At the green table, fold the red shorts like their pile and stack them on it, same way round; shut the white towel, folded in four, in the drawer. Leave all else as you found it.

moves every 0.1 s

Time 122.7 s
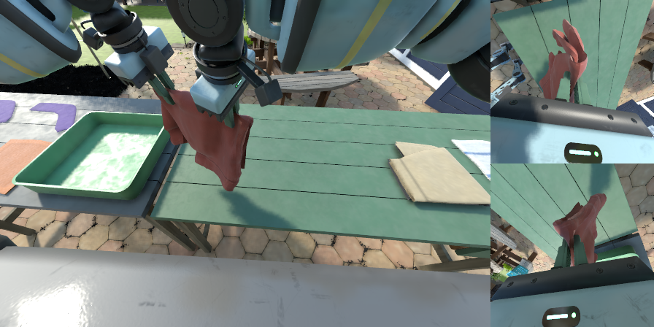C552 R493555322502595531451528418008e569509292 L457555344519596522547472583009e388532291 E503552

hold
hold
hold
hold
hold
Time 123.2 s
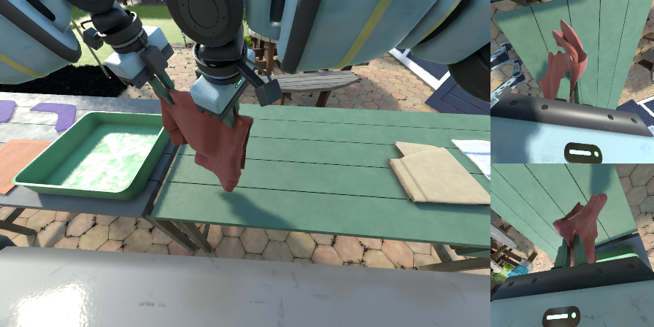C552 R493555322502595531451528418008e569509292 L457555344519596522547472583009e388532291 E503552

hold
hold
hold
hold
hold
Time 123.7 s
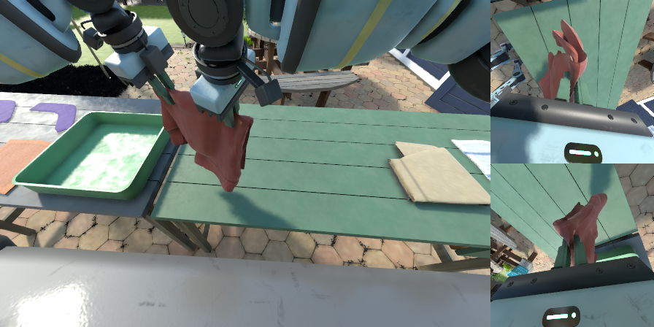C552 R493555322502595531451528418008e569509292 L457555344519596522547472583009e388532291 E503552

hold
hold
hold
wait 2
B501499499
B503497496
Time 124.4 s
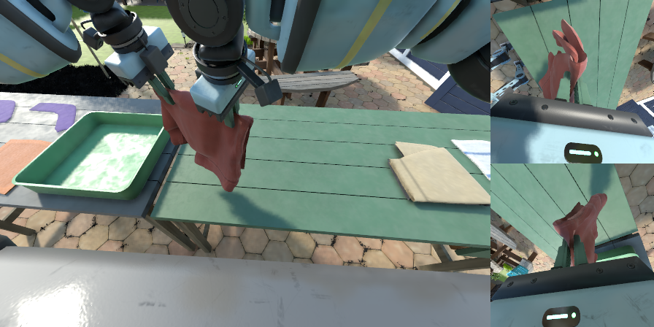C552 R493555322502595531451528418008e569509293 L457555344519596522547472583009e388532291 E503552

B505493492
B508489488
B511485484
B514482479
R501500501 B516479476
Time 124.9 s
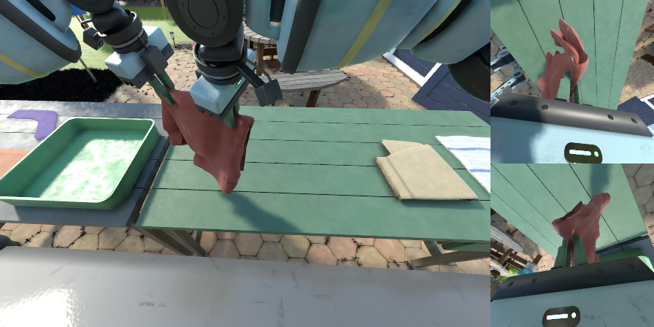C552 R493555322502595531451528418008e569509293 L457555344519596522547472583009e388532291 E503552

B518476473
B520473470
B522471466
B523468463
B525466461
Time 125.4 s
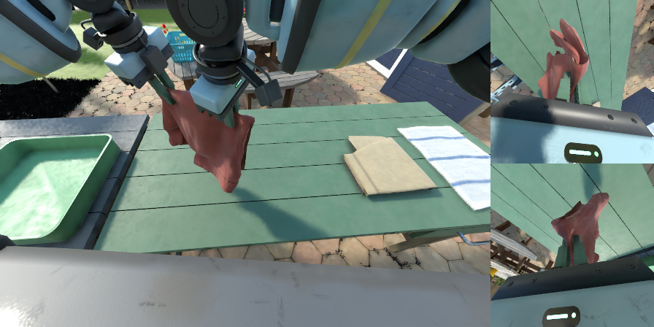C552 R493555322502595531451528418008e569509292 L457555344519596522547472583009e389532291 E503552

B526464460
B527463459
B527462458
B528461456
B528460455
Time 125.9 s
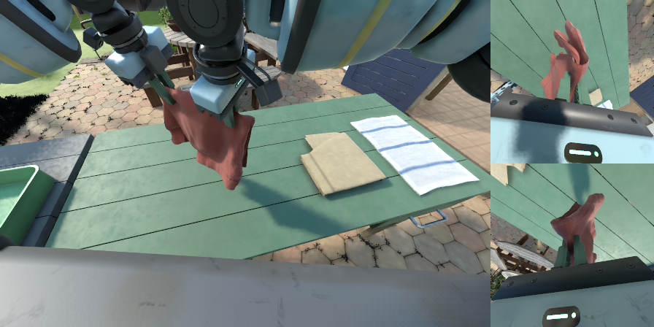C552 R493555322502595531451528418008e569509293 L457555344519596522547472583009e389532291 E503552

B528461456
B528462457
B527463458
B526464459
B525465461
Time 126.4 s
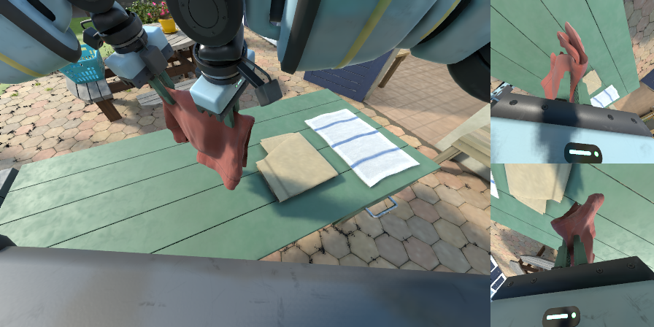C552 R493555322502595531451528418008e569509292 L457555344519596521547472583009e388532291 E503552

B524467463
B523469465
B521471467
B519474471
B517478474
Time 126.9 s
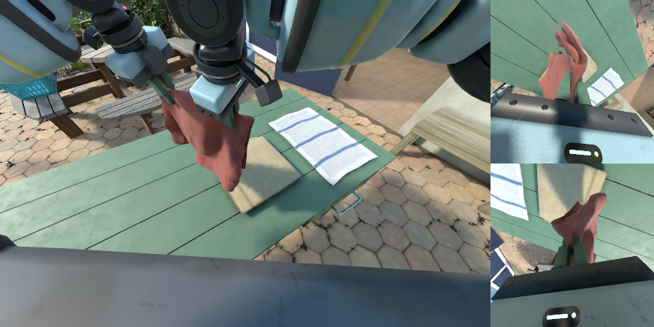C552 R493555322502595531451528418008e568509292 L457555344519596521547472583009e388532291 E503552

B514481478
B512484481
B510487486
B507491490
B504495494
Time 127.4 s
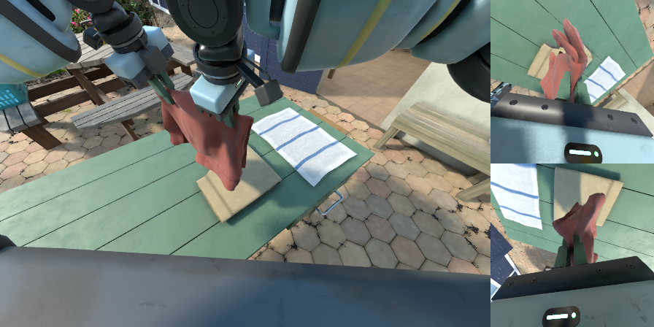C552 R493555322502595531451528418008e568509292 L457555344519596521547472583009e388532291 E503552

hold
hold
hold
hold
hold
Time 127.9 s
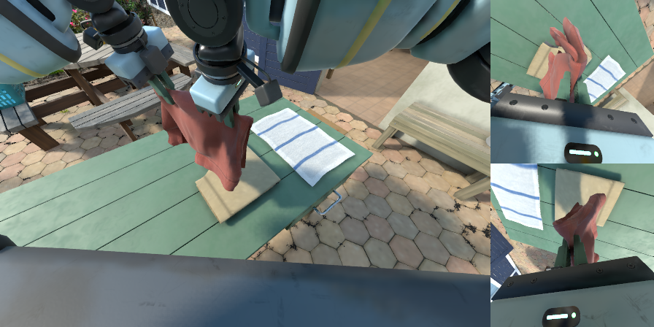C552 R493555322502595531451528418008e569509293 L457555344519596522547472583009e388532291 E503552

hold
hold
hold
hold
hold
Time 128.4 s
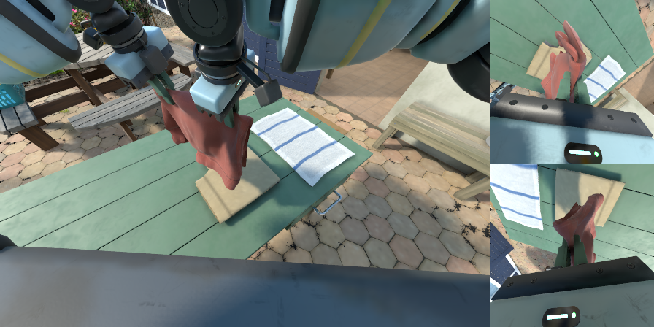C552 R493555322502595531451528418008e569509292 L457555344519596522547472583009e388532291 E503552

E511503
E530508
E545512
E542511
hold
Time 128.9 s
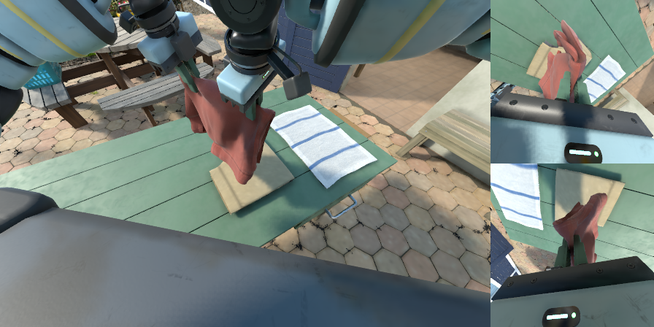C554 R507555323507595530439528426008e577508282 L474554350522596519559472575009e399531307 E512554

hold
hold
hold
hold
hold
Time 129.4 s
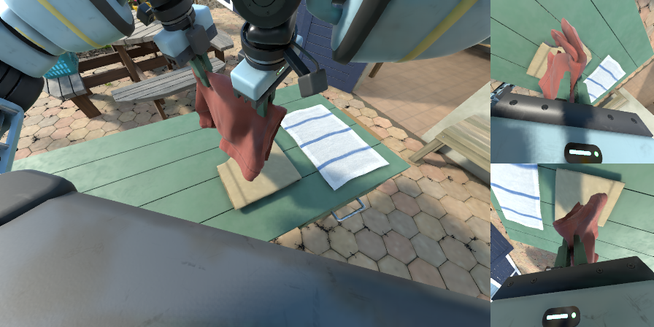C555 R511554323508595530436528428008e579508279 L479554351523596518562472573009e402531312 E514555

hold
hold
hold
hold
hold
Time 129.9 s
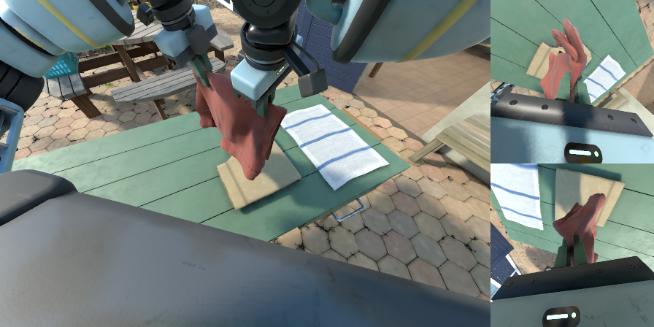C555 R511554323508595530436528428008e579508279 L479554351523596518562472573009e402531312 E514555

hold
hold
hold
hold
hold
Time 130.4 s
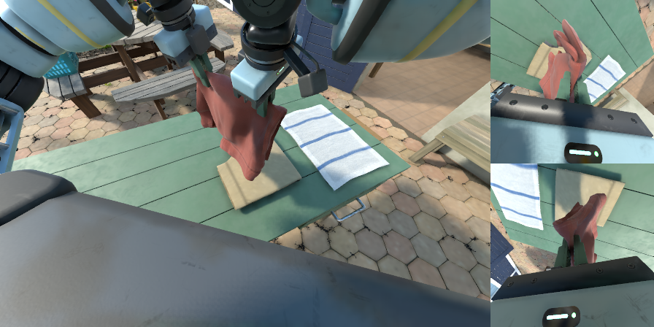C555 R511554323508595530436528428008e579508279 L479554351523596518562472573009e402531312 E514555

hold
hold
hold
hold
hold
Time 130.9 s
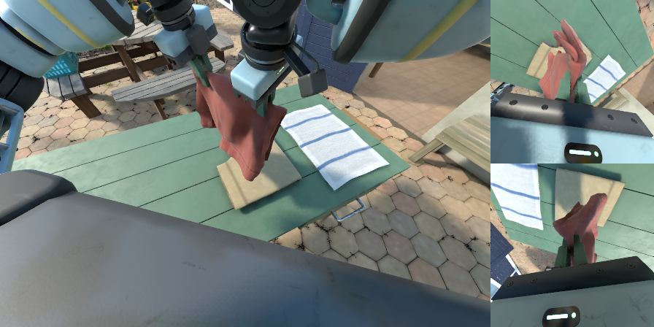C555 R511554323508595530436528428008e579508279 L479554351523596518562472573009e402531312 E514555

hold
hold
hold
hold
R496500496500502500500 L498500498500502500500
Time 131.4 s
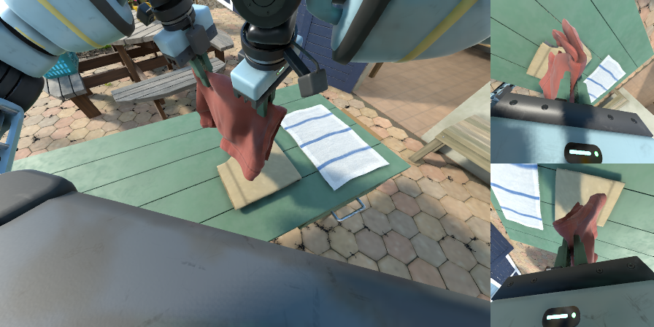C555 R511554323508595530436528429008e579508279 L479554351523596518563472573009e402531312 E514555

R491500491499504501500 L496500496499504501500
R488500489499505501500 L494500494499505501500
R488501489499505501500 L494501494499506501500
R488502488499506501500 L494502494499506501500
R488502488499506502500 L495502494499506501500
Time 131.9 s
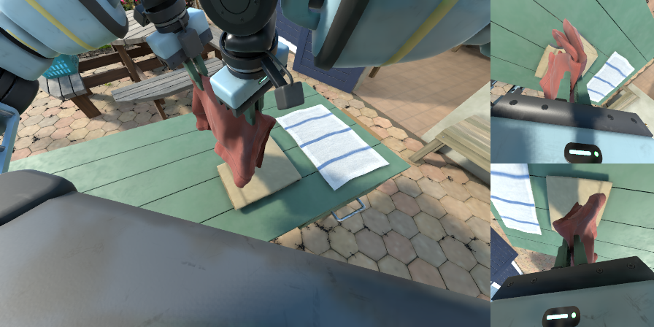C555 R504555317509596527428525435008e574507280 L476555348522597514570474567009e399532311 E514555

R488503488499506502500 L495503494499507502500
R488504488499507501500 L495504495499507502500
R488505489499507501500 L496505496498507501500
R489506491499507502500 L497506496498508501500
R489508492498507502500 L498507497499507502500
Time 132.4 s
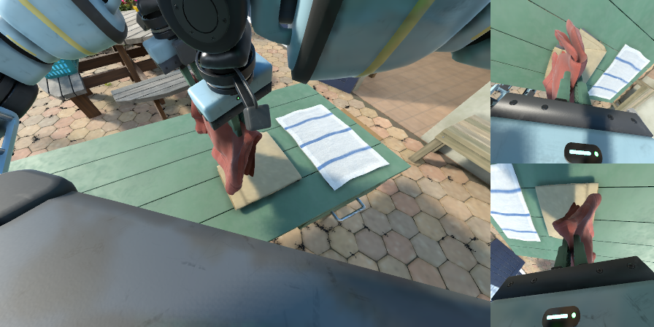C555 R498558311509597524420522444008e569508281 L474558346521597508579478557009e398533310 E514555

R490509492498507502500 L499509498499507502500
R491512493499507503500e494501501 L500512498498507502500
R491515494499506503500 L500515499498506503500
R492517494499505503500 L500518499499505503500
R493519495498505503500 L500519499499505502500
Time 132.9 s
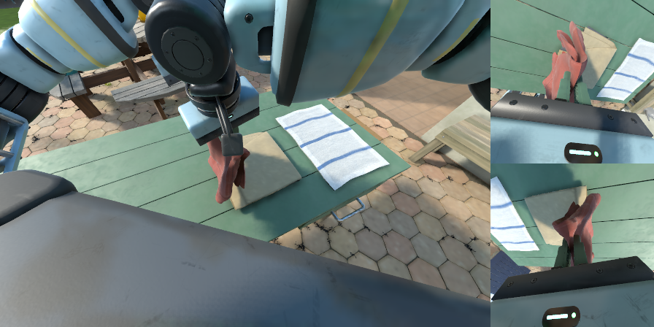C555 R493566307507598520413516453008e565510282 L474566345517599503586484548009e399536311 E514555

R495519497498505502500 L500519499499505502500
R497517498499504502500 L500517500499504502500e502503501
R499516499499502503500 L501516500498503503500
R502515500499501503500 L502514500498501503500
R503515500498500503500 L503514501499500503500
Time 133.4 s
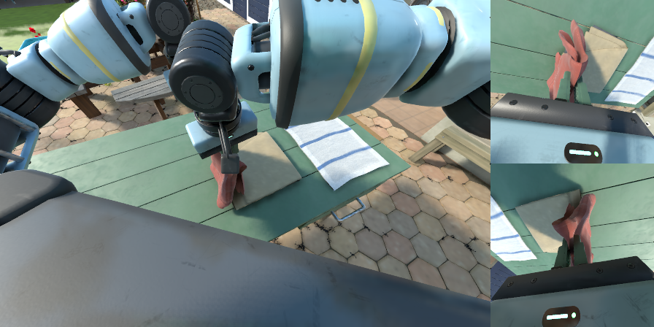C555 R492576307504598517410511457008e566516285 L474575345512599500589489544009e400539312 E514555

R503513501499500503500 L503512501499500502500
R504511501499500502500 L503512501499500502500
R504509501499500502500 L503510501499500502500
R502506501 L502506501
hold
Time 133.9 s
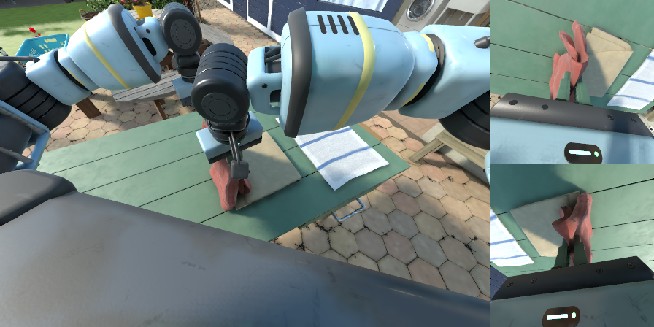C555 R494581307500599516410507457008e570520285 L476581346509600498589493545009e403542313 E514555

hold
hold
hold
hold
hold
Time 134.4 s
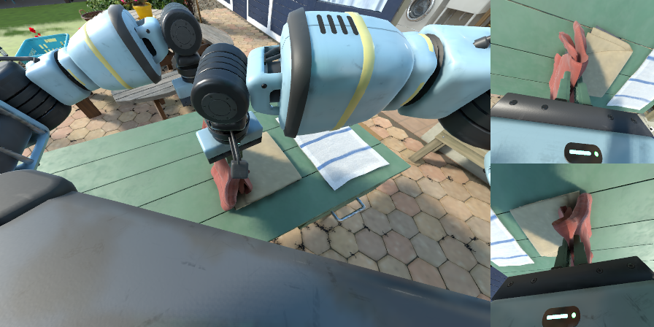C555 R494581308500599516410507457008e570520285 L476581346509600499589493545009e403542313 E514555

hold
hold
hold
hold
hold
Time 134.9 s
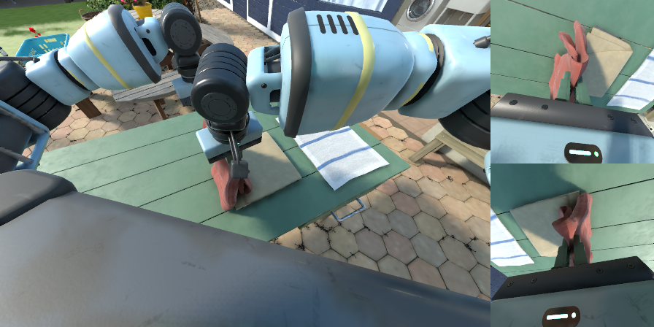C555 R494581308500599516410507457008e570520285 L476581346509600499589493545009e403542313 E514555

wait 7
R503502501 L503502501
R507504503 L506504503500500501500
R509506504499501501500 L508506504
R509506504 L509506504499500501500
R509507504499500501500 L509507504
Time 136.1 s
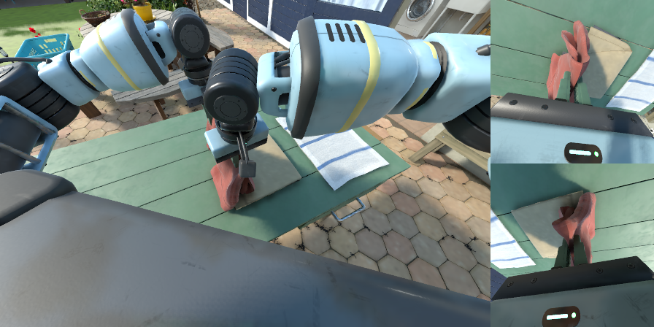C555 R497583309500599515410506457008e573522285 L479583347508600498589494545009e406543314 E514555

R509507504500500501500 L509507504500501501500
R510508504500500501500 L510508504500501501500
R510508505500500501500 L511508504
R511509505499500501500 L511509505499500501500
R511510505499500501500e511504498 L511509505
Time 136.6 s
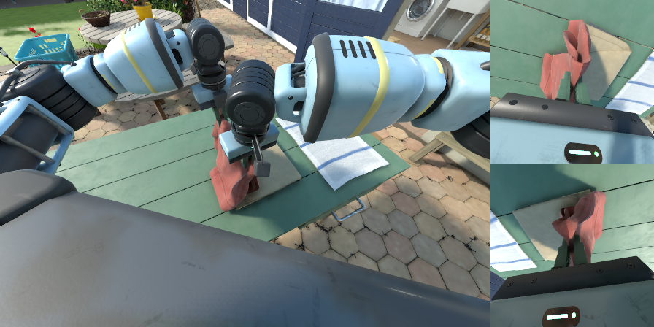C555 R503588312498599514410504457008e579526285 L485587350506600497589496544009e413544317 E514555

R511510505e511504498 L511510505500500501500
R511510505500501502500e511506498 L511510506500500501500
R511512505499501502500 L511512505499500502500
R512511505 L511511506
R511512505499500501500 L511513505500500501500
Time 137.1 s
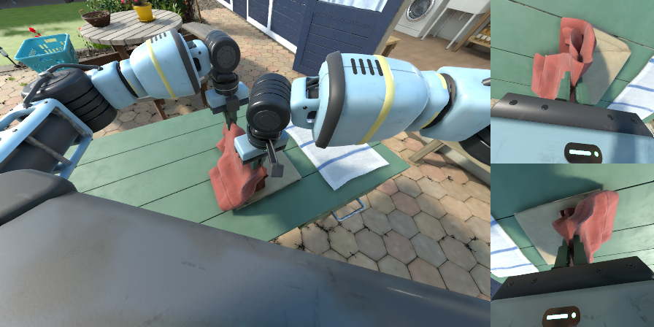C555 R509594315496599513409502458008e584529284 L491594353504600496589499545009e421547318 E514555

R511512505499500502500 L511512505500500501500
R511513505 L511513505499500502500
R511513506500500501500 L511513505
R511513506500500502500 L511513506499500501500
R511513505499500502500 L511512506499500501500
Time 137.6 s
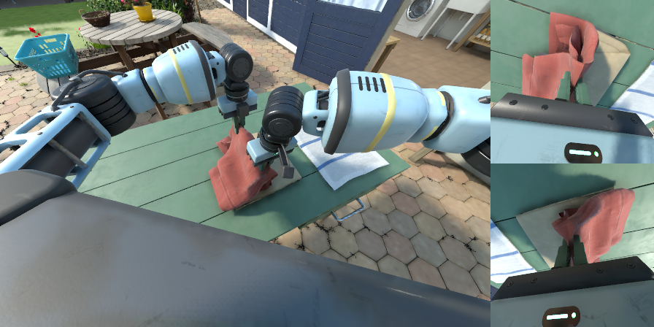C555 R515601318493599512410499457008e590535282 L497601356501600494589501545009e430550319 E514555

R511512505 L512512505500501502500
R511512505499500501500 L511512505500501502500e518501501
R511512505499500502500 L511512505e518501501
R511511505 L511511506499500501500
R511510505500500502500 L511510506499500502500
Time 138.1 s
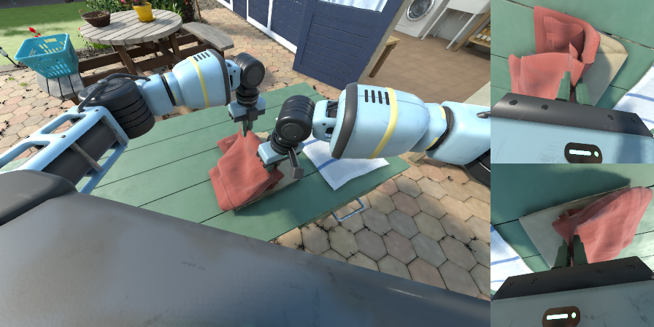C555 R521608321490599510410496457008e595539280 L503607359499600493590504544009e440551319 E514555

R511510505499500502500 L511510505
R511510505499500502500 L510510504500500502500
R510509504 L510510505499500502500
R509509504499501501500e505502497 L510509505
R509508504499501502500 L509508504500500501500
